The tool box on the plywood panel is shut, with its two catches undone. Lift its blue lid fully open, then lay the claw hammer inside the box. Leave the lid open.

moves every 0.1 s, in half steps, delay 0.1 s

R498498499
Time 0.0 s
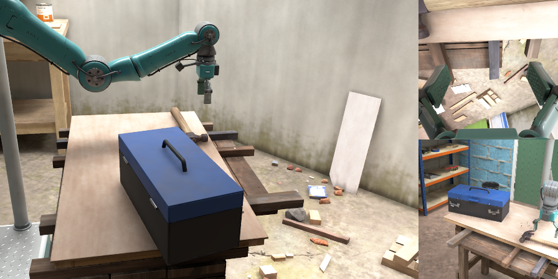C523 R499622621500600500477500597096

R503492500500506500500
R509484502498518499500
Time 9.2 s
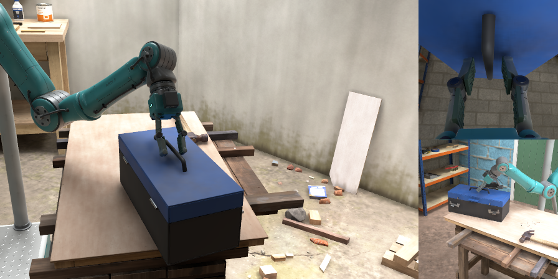C523 R482607481522577440590508543034

hold
hold
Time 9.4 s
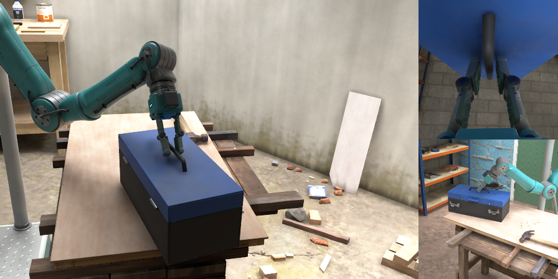C523 R482607481522577440590508543012

R497498500500500500497
R497496500
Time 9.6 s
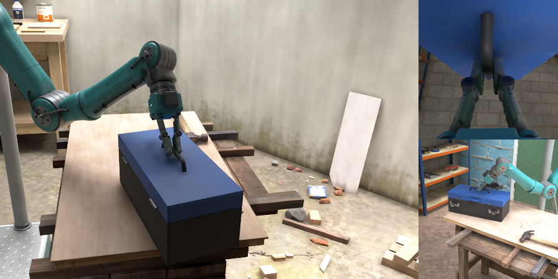C523 R482607481522577440590508543010

R490488497502500494500
R483478493505500489507
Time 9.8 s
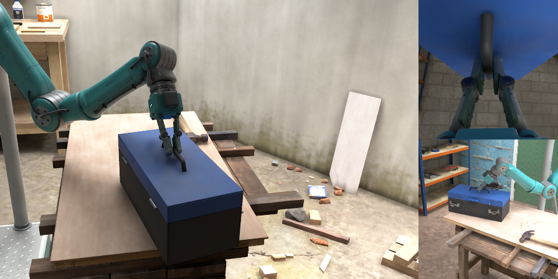C523 R482607481522577441590508543010

R474468488507502483500
R468462486508502479500
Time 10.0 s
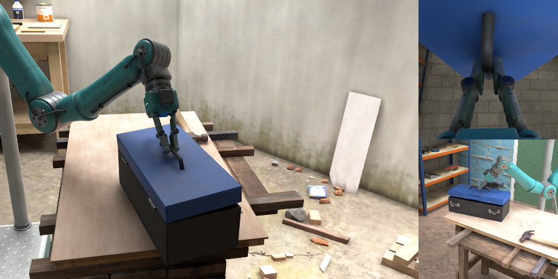C523 R480605481526578443590502543010

R461464482509500477500
R460468480509500477500
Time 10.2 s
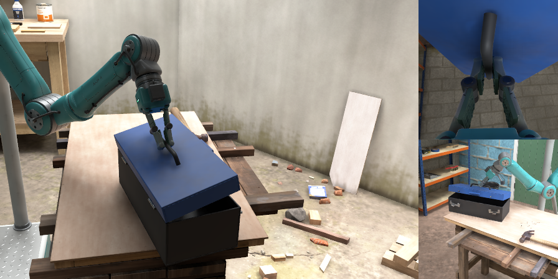C523 R476601479533577446590492543010

R455472480511502475500
R452478477512502477500
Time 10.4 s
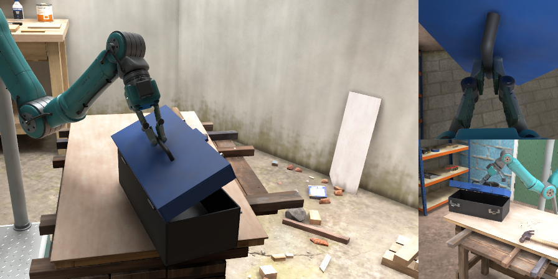C523 R472599477539576449589483543010

R451484476511502478500
R451490476509502477500
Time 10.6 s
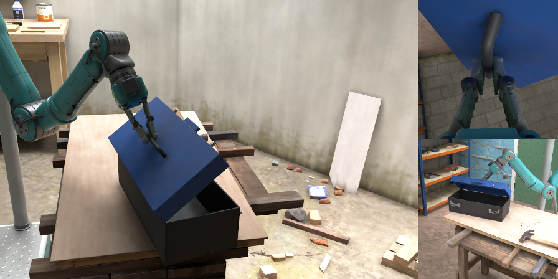C523 R467597475546575452587473541010

R451498476511500475500
R451504476512500477500
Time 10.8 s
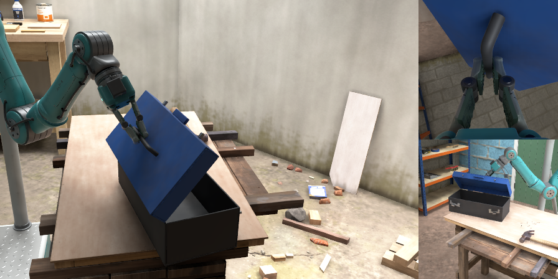C523 R462596472553572455584463540010

R451510476511502478500
R452516477511502478500
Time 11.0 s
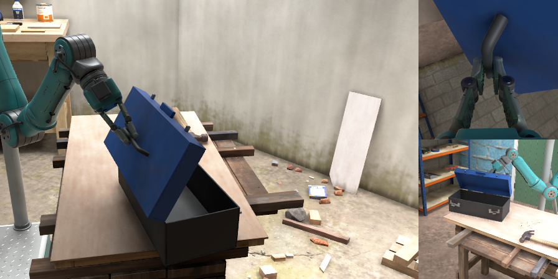C523 R457596470559569458580454538010

R457520478511500478500
R461522482511500481510
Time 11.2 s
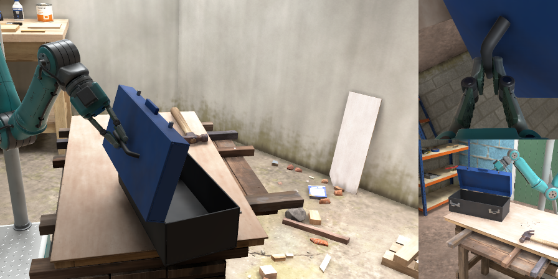C523 R452598468565565460576446536010

R471522486509500484500
R480520490507500488500
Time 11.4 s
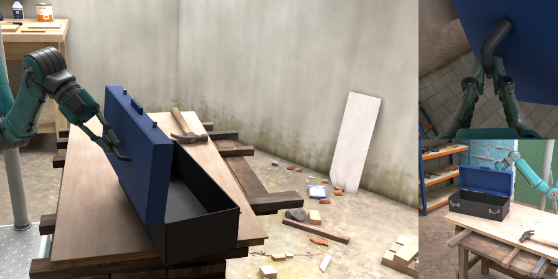C523 R448600466569562463572440534010

R489512495505500494500
hold
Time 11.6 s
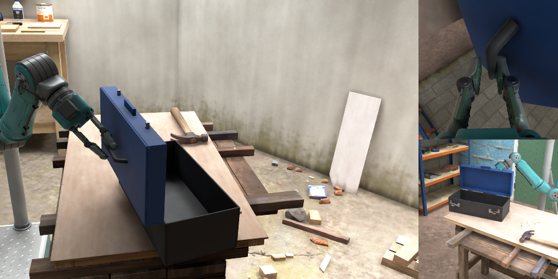C523 R446602465572559464570436533020

hold
R500500500500500500500
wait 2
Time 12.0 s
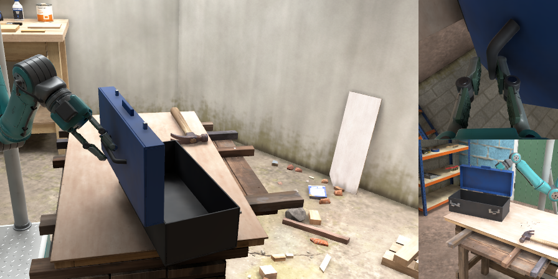C523 R446602465572559464569436533020

R502500501
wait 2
R484486508
R467474518
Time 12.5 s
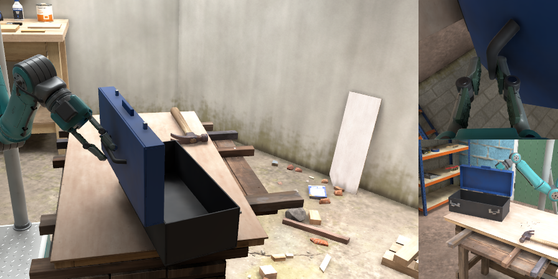C523 R446602465572559464569436533020

R455474531502500501500
R451484543502500504500
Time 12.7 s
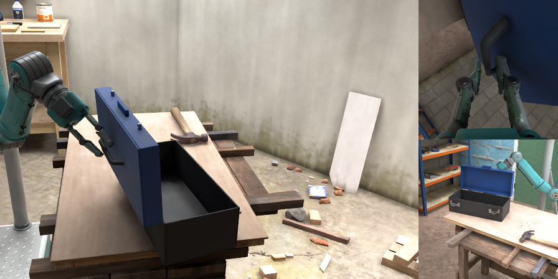C523 R443599467572559464569436533020

R447498563504502508500
R443510577505502511536
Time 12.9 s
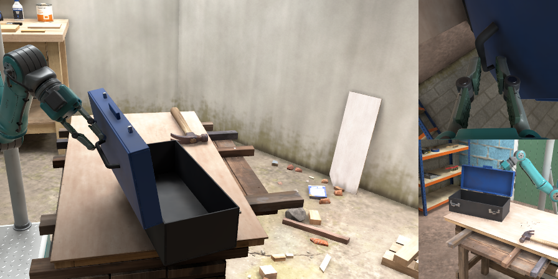C523 R437598471571561464570436532020

R442518586506500512500
R444522590508500513500
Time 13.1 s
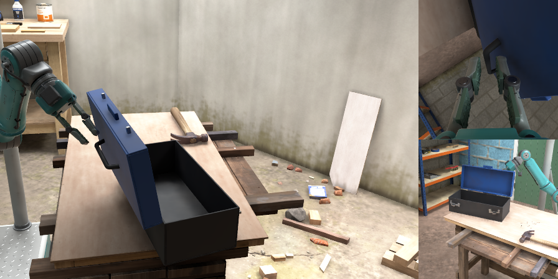C523 R431599479568564465573439530020

R450524595512498514500
R455526598514498515500
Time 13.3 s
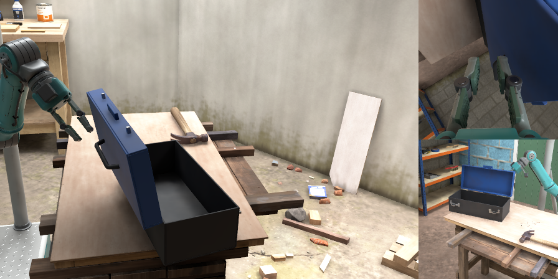C523 R426601489565568466576441529030

R465526601515496516500
R479526603518494516500
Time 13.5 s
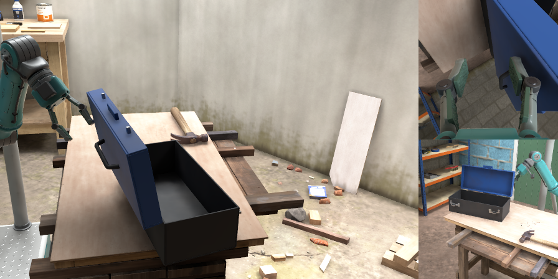C523 R421604499562572470578444527056

R500528602518492516500
R518532600518492516500
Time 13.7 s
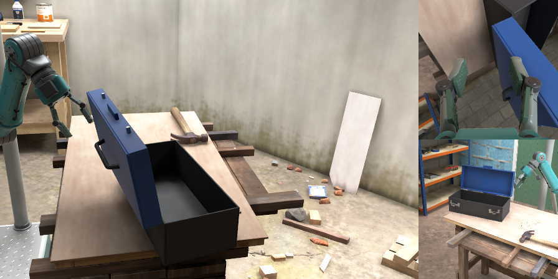C523 R418607510558577476581447525056

R535532598519492514500
R549530593519492511500
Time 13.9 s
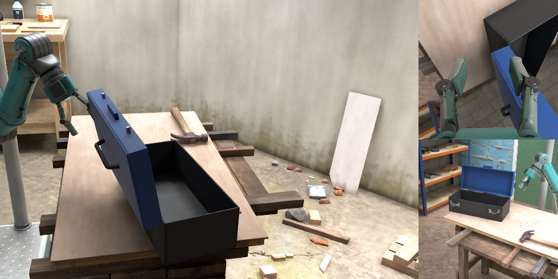C523 R420610521554582482583450524056

R558528587516492509500
R562528585513492509500
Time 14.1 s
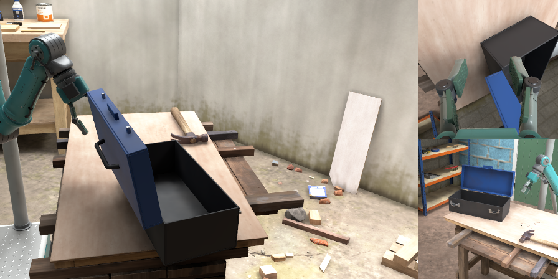C523 R426614531551585489585452522056

R566528583513492509500
R570524581513494509500
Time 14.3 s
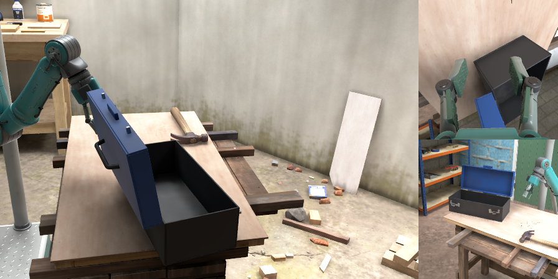C523 R432617540548587494586454523056

R571522579513494509500
R572520578511494508500
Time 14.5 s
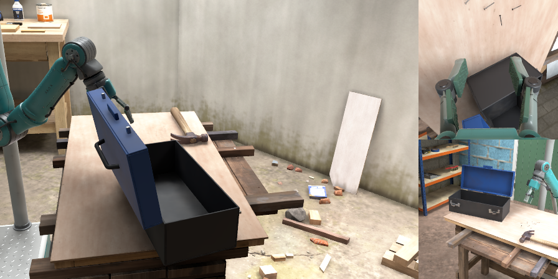C523 R440620549545589499587457522056

R573518576511494508500
R575516577513494509500
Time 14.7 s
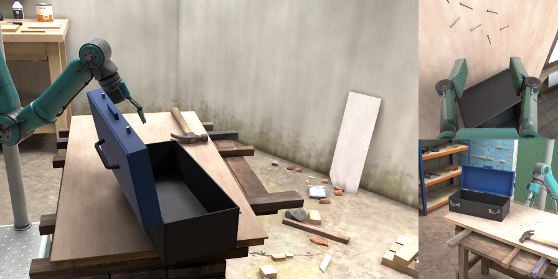C523 R448623557542591503588459522056

R575512577512494511500
R575510577512494511500
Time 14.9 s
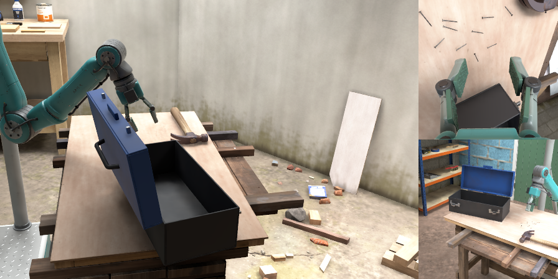C523 R456625565538592508589461522056

R576508578511494513500
R576504578511494513500
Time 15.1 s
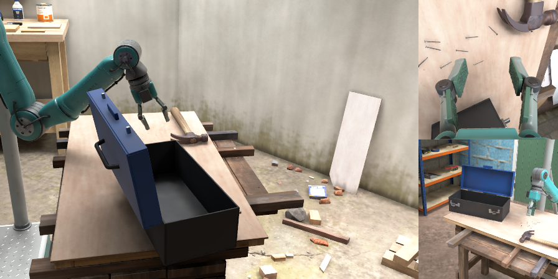C523 R464626573533594512591465523056

R572500578511496513500
R568498572509496514500
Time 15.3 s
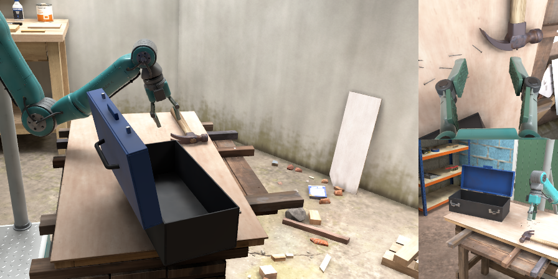C523 R472627582528595516592469524056

R558496563508496513500
R543494549506496509500
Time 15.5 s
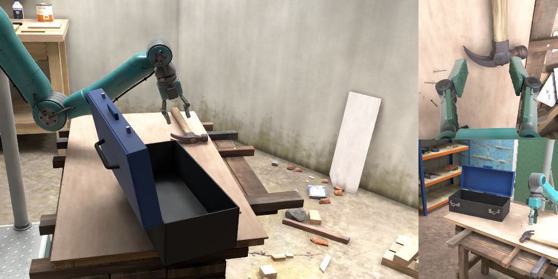C523 R480627589522596519593473524056

R522494528505498504500
R507496510
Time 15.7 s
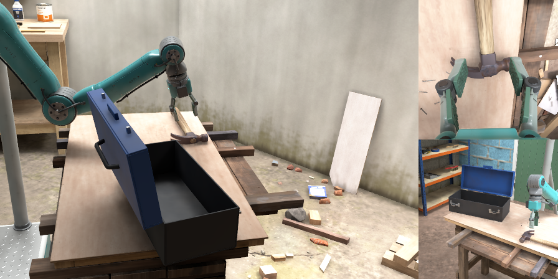C523 R485627595518596521594477524056

hold
hold
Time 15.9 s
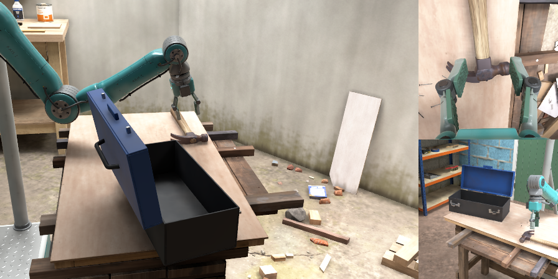C523 R486627596518596523594477524056

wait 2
R498498499
R500498497
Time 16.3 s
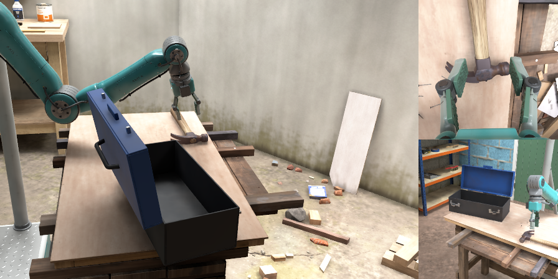C523 R486627596518596523594476524056

hold
hold
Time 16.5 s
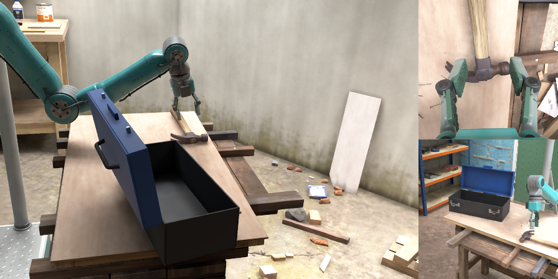C523 R486627596518596523594476524056

hold
R495520506498498509500
R495544511495496516500
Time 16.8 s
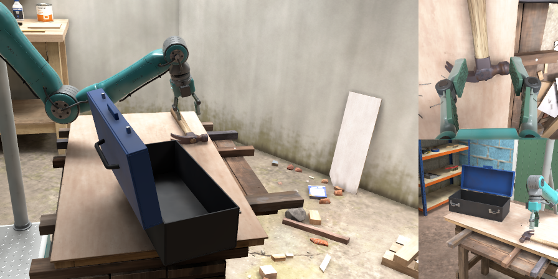C523 R486627596518596523594476524056

R497558515496496519500
R498562513497496518500
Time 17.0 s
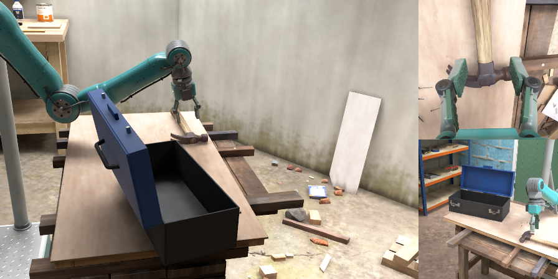C523 R486632597512597521595483526056

R499554512
R498540509500500503500
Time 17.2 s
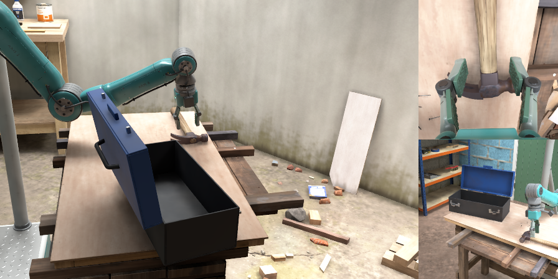C523 R486639599504598520596490528056

R498522506
hold
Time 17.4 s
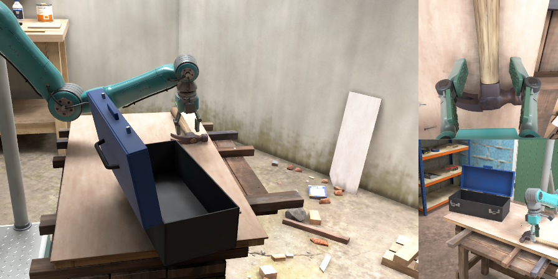C523 R486644600503598520596491528056

hold
R498496499500500500460
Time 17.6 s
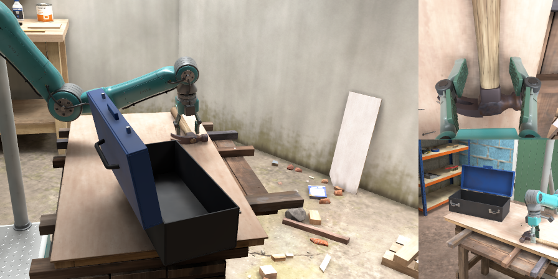C523 R486645600503598521596491528056

R498496499500500500460
R498498499498500499460
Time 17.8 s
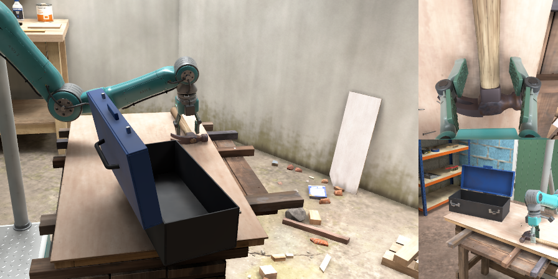C523 R486645600503598521596491528056

R497498500498500499460
R497498500500500500461
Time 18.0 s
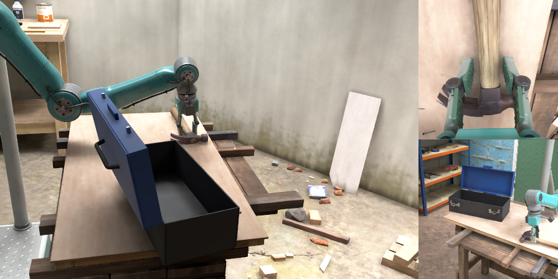C523 R486645600503598520596491528029

hold
R500494497
